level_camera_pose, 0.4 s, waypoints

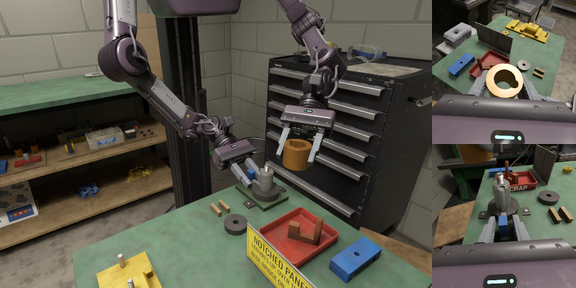R 82 391 569, 48 38 -79, -85 -1 -52, 33. L 162 284 499, -43 55 -72, -86 0 51, 57. Base. Camera 1197, -2 44 90, 100 4 0
R520598392548538421415499448033 L540571375457555428414500551057 B500500500

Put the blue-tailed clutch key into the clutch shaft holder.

R519593395548538421415499448070 L541571375457555428414500552047
